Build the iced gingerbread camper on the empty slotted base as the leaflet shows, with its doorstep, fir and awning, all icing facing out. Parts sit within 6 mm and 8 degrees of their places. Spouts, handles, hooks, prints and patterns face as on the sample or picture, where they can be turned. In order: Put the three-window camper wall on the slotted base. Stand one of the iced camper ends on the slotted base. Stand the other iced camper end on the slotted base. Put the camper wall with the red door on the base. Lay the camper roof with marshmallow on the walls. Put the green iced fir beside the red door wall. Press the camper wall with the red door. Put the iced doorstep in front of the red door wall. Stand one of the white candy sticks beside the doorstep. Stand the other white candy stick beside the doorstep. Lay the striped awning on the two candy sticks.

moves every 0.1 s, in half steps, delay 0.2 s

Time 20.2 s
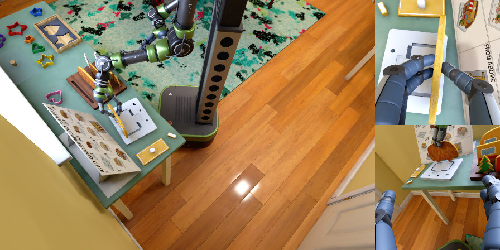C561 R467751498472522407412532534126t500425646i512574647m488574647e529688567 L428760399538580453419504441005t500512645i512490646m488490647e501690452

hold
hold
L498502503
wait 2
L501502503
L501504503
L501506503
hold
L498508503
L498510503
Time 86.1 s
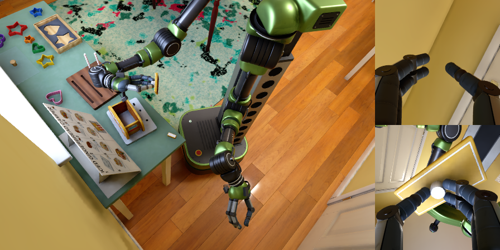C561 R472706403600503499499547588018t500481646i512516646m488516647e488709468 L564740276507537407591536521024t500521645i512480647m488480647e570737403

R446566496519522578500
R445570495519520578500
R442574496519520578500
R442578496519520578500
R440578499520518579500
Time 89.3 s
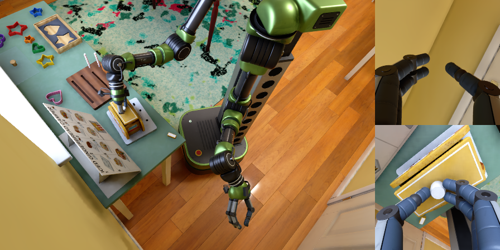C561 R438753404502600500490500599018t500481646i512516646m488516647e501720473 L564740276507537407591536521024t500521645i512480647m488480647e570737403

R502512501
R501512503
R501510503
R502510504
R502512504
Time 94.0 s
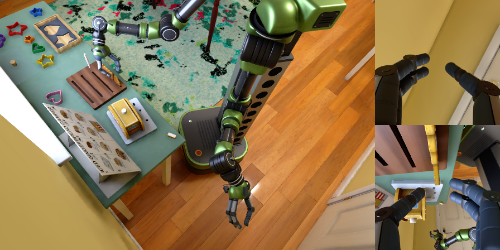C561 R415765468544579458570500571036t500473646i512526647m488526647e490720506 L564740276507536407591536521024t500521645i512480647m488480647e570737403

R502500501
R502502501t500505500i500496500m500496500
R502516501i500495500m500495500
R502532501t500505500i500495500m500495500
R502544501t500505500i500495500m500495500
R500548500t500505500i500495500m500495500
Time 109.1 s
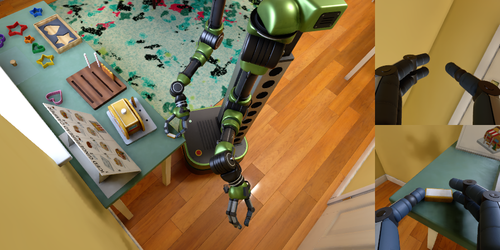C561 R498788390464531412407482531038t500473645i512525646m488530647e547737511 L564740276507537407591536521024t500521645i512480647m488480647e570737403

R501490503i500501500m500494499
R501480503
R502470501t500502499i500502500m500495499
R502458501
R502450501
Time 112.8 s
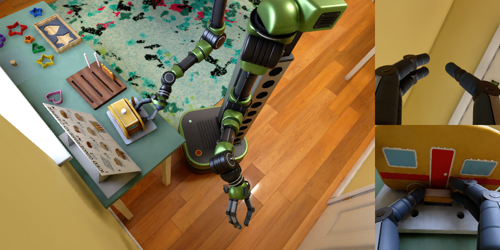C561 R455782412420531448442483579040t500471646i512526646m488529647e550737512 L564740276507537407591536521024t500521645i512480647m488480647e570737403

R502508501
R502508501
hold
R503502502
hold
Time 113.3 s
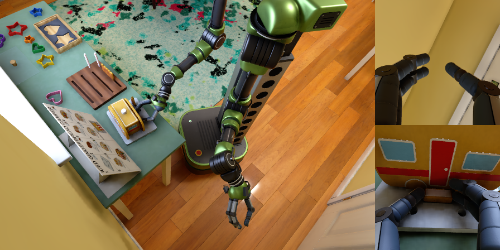C561 R455784412420531448442482579039t500472645i512525646m488529647e549737512 L564740276507537407591536521024t500521645i512480647m488480647e570737403

R507498504
R506498506
hold
hold
hold
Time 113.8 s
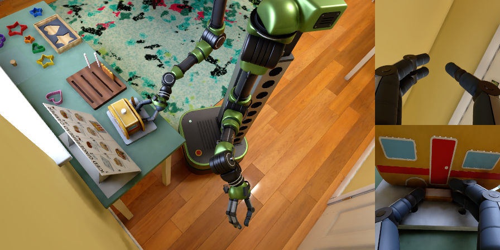C561 R456784413420531448442482579039t500472645i512525646m488530647e549737512 L564740276507537407591536521024t500521645i512480647m488480647e570737403

Rt500502500m500496500
Rt500501500m500499500
Rt500499500i500501500m500501500
Rt500498500i500503500m500502500
Rt500496500i500504500m500503500
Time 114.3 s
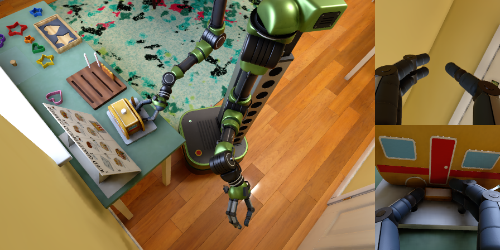C561 R456784413420531448442482579040t500471646i512525646m488530647e550737512 L564740276507537407591536521024t500521645i512480647m488480647e570737403

R502498501t500495500i500505500m500504500
Rt500493500i500509500m500506500
Rm500504500
hold
hold
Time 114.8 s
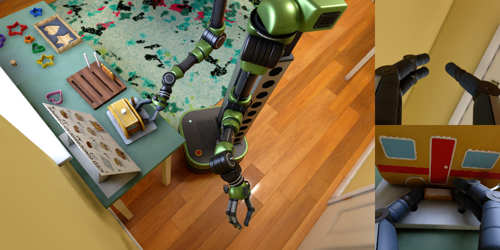C561 R456784413420531448442482579052t500465646i512532646m488535647e550737512 L564740276507537407591536521024t500521645i512480647m488480647e570737403

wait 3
R503494502
R505486503
R509472508
R513458510
R514448511
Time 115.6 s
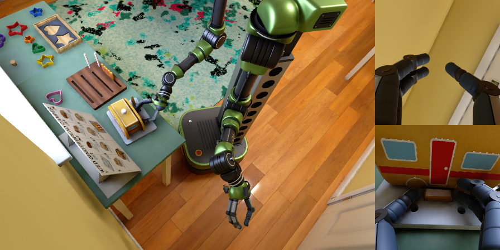C561 R456783413420531448442482579056t500463646i512536646m488536647e550737512 L564740276507537407591536521024t500521645i512480647m488480647e570737403

R514446511
R513460510
R509476505
hold
R502496501
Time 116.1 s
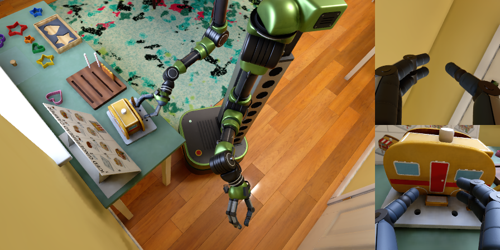C561 R459774415420531448442482579056t500463646i512536646m488536647e554736516 L564740276507537407591536521024t500521645i512480647m488480647e570737403

hold
hold
R499476506499500502500t500509500i500492501m500491500
R495452516t500502499i500499500m500498499
R486428536495504504500t500505499i500496500m500495499
R475420557491506507500t500505500i500495500m500494500
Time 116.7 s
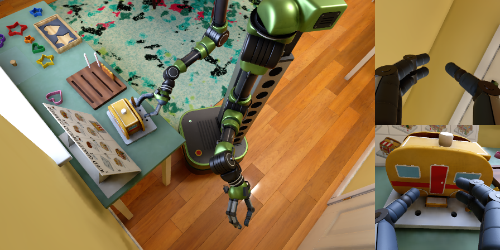C561 R459772415420531448442482579050t500466646i512534647m488533647e554736516 L564740276507537407591536521024t500521645i512480647m488480647e570737403

R458424582490508508500t500504500i500495500m500495500
R445436597489510507500t500504500i500495500m500495500
R431452605489512507500t500501500i500499500m500499500
R421468609489512507500t500504499i500497499m500497499
R416480611489512507500t500503500i500497500m500498500
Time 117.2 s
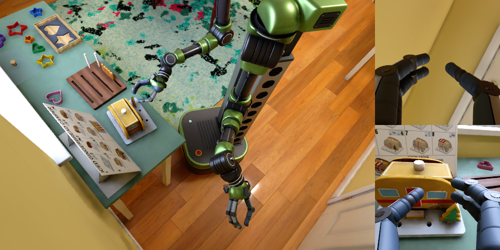C561 R451758428417525450446485583039t500471645i512528647m488527647e560735518 L564740276507537407591536521024t500521645i512480647m488480647e570737403

R415490612489512507500t500502500
R418494614489514507500t500504499i500496499m500496499
R421496618489516510500t500501500i500499500m500499500
R426494621489516510500t500500501
R428492622489516510500m500501501
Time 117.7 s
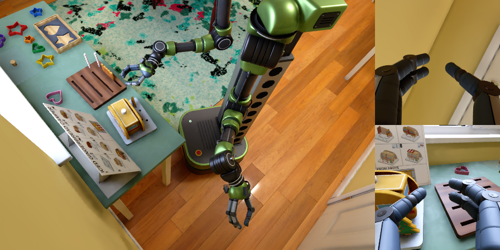C561 R435755450412518455453489588032t500475645i512524646m488524646e560736511 L564740276507537407591536521024t500521645i512480647m488480647e570737403

R432488622488514509500
R434484623486512508500
R435484624486510508500
R432486622488508509500
R424500613487510511500
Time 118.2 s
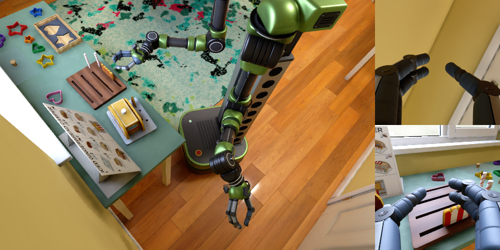C561 R420752475408508462462494592034t500474646i512525646m488525647e552737506 L564740276507537407591536521024t500521645i512480647m488480647e570737403

R415518601488510509500
R404544576489512507500
R399562549492514505500
R399570521496516502500
R405568499500514500500
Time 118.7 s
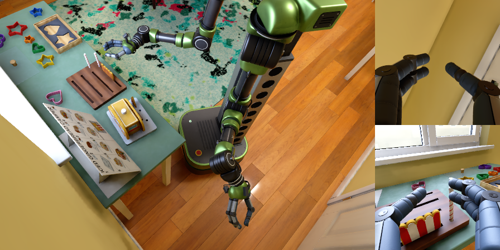C561 R404755495405500468468500595033t500474646i512525646m488525647e535737509 L564740276507537407591536521024t500521645i512480647m488480647e570737403

R418552489501510498500
R433536484502506497500
R456518488
hold
hold
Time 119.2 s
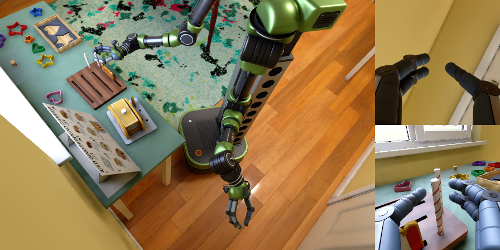C561 R386767495403499475475500597033t500474646i512525646m488525647e515732512 L564740276507537407591536521024t500521645i512480647m488480647e570737403

R500500500
hold
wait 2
R488498497500502500500t500506500i500495500m500494500
R474498496
R462498494t500506500
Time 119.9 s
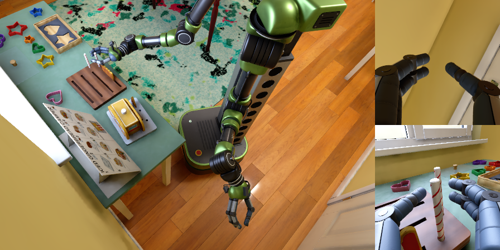C561 R384767494403500475475500597033t500474646i512525646m488525647e511731512 L564740276507537407591536521024t500521645i512480647m488480647e570737403

R458498492t500506500i500495500m500494500
R466498491t500506500i500495500m500494500
R475498492t500506500m500494500
R486498496t500506500i500495500m500494500
Rt500506500i500495500m500494500
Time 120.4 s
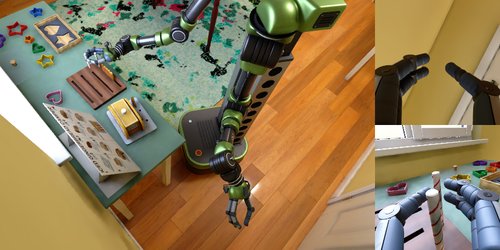C561 R377767493403500476476500597016t500484646i512517646m488516647e504728512 L564740276507536407591536521024t500521645i512480647m488480647e570737403

Rt500506500i500495500m500494500
Rt500501499i500495500m500499499
Rt500504498i500499499m500496498
Rt500507496i500497498m500494497
R502492501t500509496i500497498m500493497
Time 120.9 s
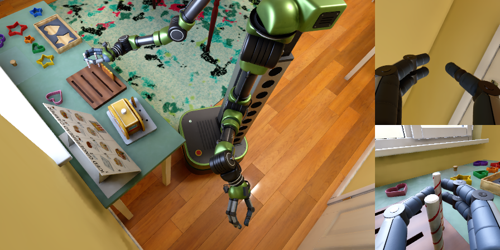C561 R375767493403500476476500597008t500488646i512513647m488513648e501727513 L564740276507536407591536521024t500521645i512480647m488480647e570737403

R502488501t500508497
R502478501t500507498i500496499
R502472501
R502466501
R502468501
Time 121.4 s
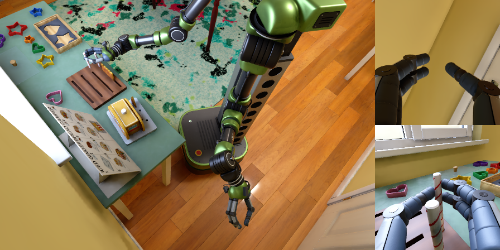C561 R375766493403500476476500597007t500489646i512513646m488512647e502727512 L564740276507536407591536521024t500521645i512480647m488480647e570737403

R503476499
hold
hold
hold
R502498501i500495498m500493498
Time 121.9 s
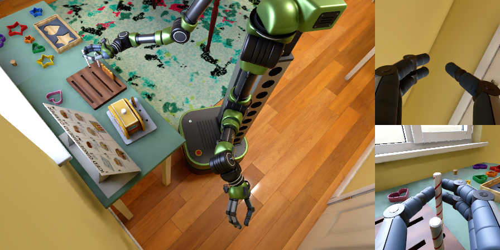C561 R376761492403500476476500597007t500489646i512514647m488512647e505729512 L564740276507537407591536521024t500521645i512480647m488480647e570737403

hold
R504482500499498502500
R507454497499494502500
R523430485499484502500
R545416467501472503500
R573424443501464503500
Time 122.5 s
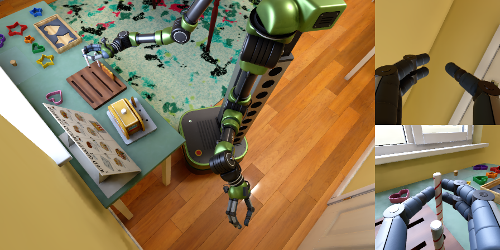C561 R376759492403500475475500597007t500489646i512513646m488512647e506729512 L564740276507536407591536521024t500521645i512480647m488480647e570737403

R592442424501464503500
R604462411501466503500
R608474404499470502500
R610480400499472502500
R610482400497472501500
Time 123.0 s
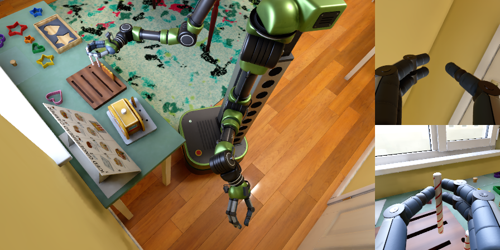C561 R389746481410499456456500590007t500489646i512513646m488512647e516733510 L564740276507536407591536521024t500521645i512480647m488480647e570737403

R609480402499472502500
R611478403499472502500
R613478404499472502500
R613482404499472502500
R613484407499470502500
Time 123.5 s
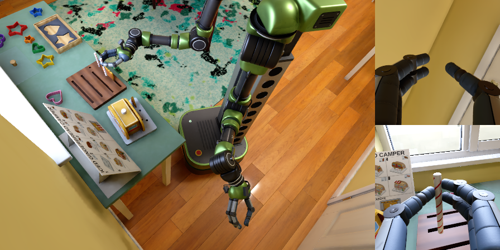C561 R411742461420498440440500580007t500489646i512513646m488512647e531736507 L564740276507537407591536521024t500521645i512480647m488480647e570737403

R615490408498470503500
R617496409498470503500
R617506409498472503500
R612518409498472503500
R604532406498472503500
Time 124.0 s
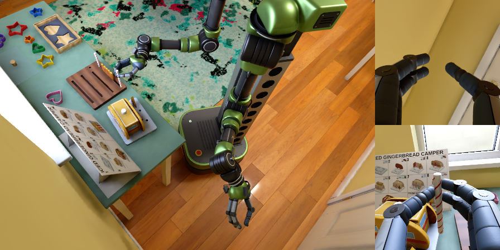C561 R433739441433497426426499567007t500489646i512513646m488512647e543737506 L564740276507537407591536521024t500521645i512480647m488480647e570737403

R597548404499472502500
R588564403501474503500
R578576411501476503500
R565582422502480504500
R549580441502484504500
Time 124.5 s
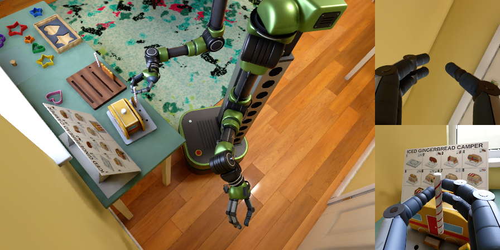C561 R454746422448495415415498553007t500489646i512513646m488512647e548737508 L564740276507537407591536521024t500521645i512480647m488480647e570737403

R533570459
R522554478502494501500
hold
hold
R502504501
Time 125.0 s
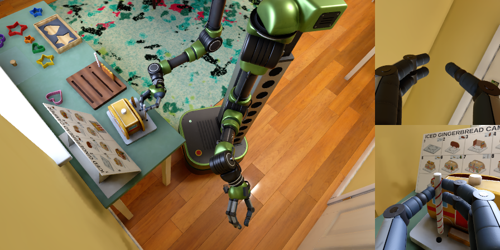C561 R464761410456495410410496544007t500489646i512513646m488512647e544737507 L564740276507537407591536521024t500521645i512480647m488480647e570737403

hold
hold
R501500503501500498500
R501502503
R501504503504500498500
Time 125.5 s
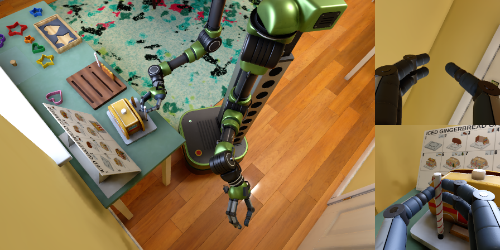C561 R464763409457495410410496543007t500489646i512513646m488512647e544737507 L564740276507537407591536521024t500521645i512480647m488480647e570737403

hold
R502502501
hold
hold
hold
hold
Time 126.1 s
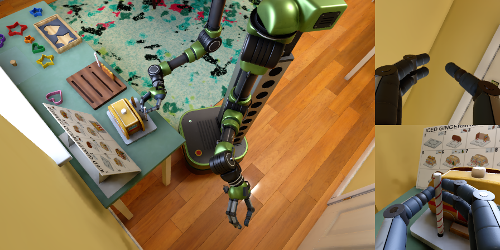C561 R464764409457498410410496543007t500489646i512513646m488512647e544737507 L564740276507537407591536521024t500521645i512480647m488480647e570737403

R503502502
hold
R503504502
hold
R502502501
R501502503
R501502503
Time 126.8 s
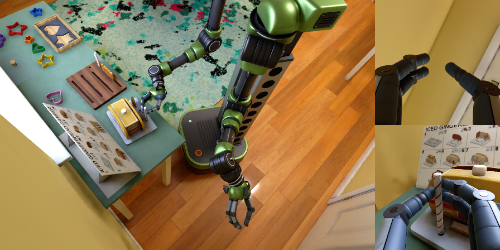C561 R464765409457498410410496543007t500489646i512513646m488512647e544737507 L564740276507537407591536521024t500521645i512480647m488480647e570737403

R501502503
hold
R502502501
hold
hold
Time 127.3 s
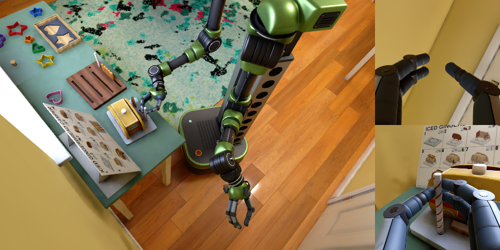C561 R464765409457498410410496543007t500489646i512513646m488512647e544737506 L564740276507537407591536521024t500521645i512480647m488480647e570737403

hold
R502500501
hold
R502502501
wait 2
R501502503
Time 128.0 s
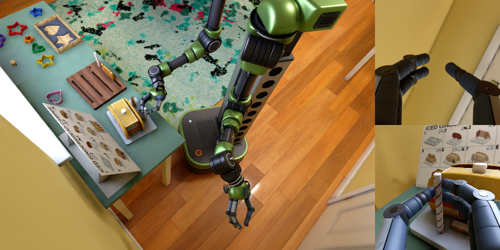C561 R464766409457498410410496543007t500489646i512513646m488512647e543737506 L564740276507537407591536521024t500521645i512480647m488480647e570737403

R501504503
R501508503
R502508501
R502510501
R503508502
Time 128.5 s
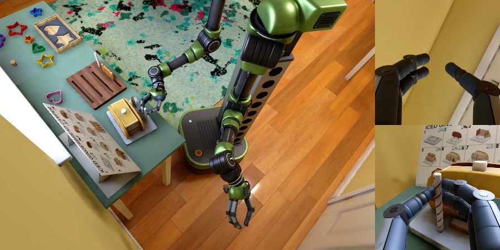C561 R464767409457498410410496543007t500489646i512513646m488512647e543737506 L564740276507537407591536521024t500521645i512480647m488480647e570737403

R503506502
R502504501
hold
hold
hold
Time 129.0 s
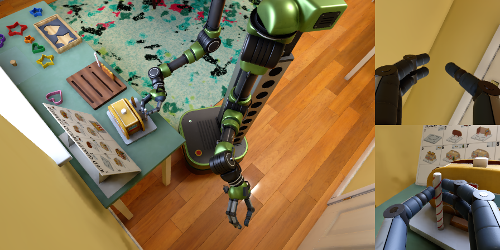C561 R464769409457498410410496543007t500489646i512513646m488512647e543737506 L564740276507537407591536521024t500521645i512480647m488480647e570737403

R502498501
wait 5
Rt500503499i500497499m500496499
Rt500501500i500499500m500499500
Rt500499500i500501500m500501500
Rt500497500i500503500m500503500
Rt500496500i500504500m500504500
Rt500491500i500507500m500507500
Rt500487499i500511500m500511499
Rt500490499i500508500m500509499
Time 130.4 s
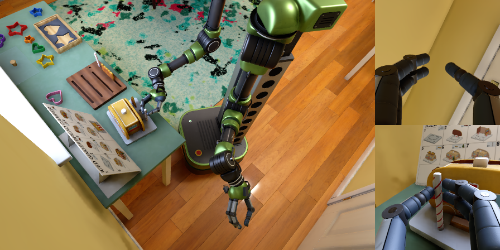C561 R464769409457498410410496543012t500486646i512516647m488515648e542737506 L564740276507537407591536521024t500521645i512480647m488480647e570737403

hold
Ri500501500m500502500
hold
hold
R504500509
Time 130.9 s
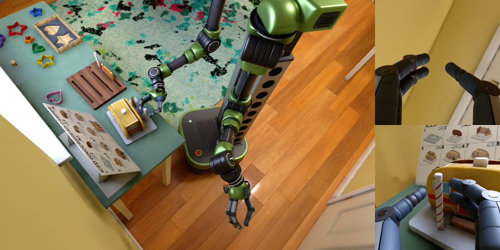C561 R464769409457498410410496543034t500474645i512525647m488525647e542737506 L564740276507537407591536521024t500521645i512480647m488480647e570737403

R511500521
R519500539
R527500560
R519496581500508500500
R496490597500520500500
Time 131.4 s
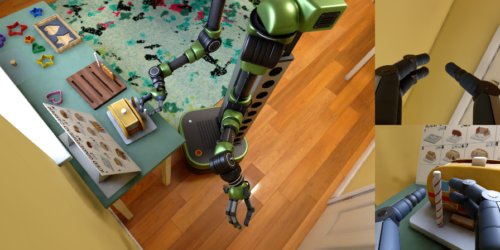C561 R465769411457498410410496543034t500474645i512525647m488525647e544737507 L564740276507537407591536521024t500521645i512480647m488480647e570737403

R467484606498534499500
R440480609498546499500
R425480607497552501500
R417484604498556499500
R413490604498556499500
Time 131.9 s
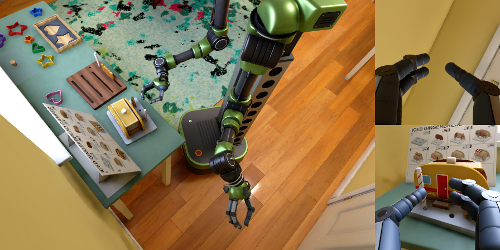C561 R463767430444498417417497556034t500474645i512525647m488525647e556736510 L564740276507537407591536521024t500521645i512480647m488480647e570737403

R409492602498556499500
R407496603498554499500
R408496601496554500500
R406496600497554501500
R406494600497554501500
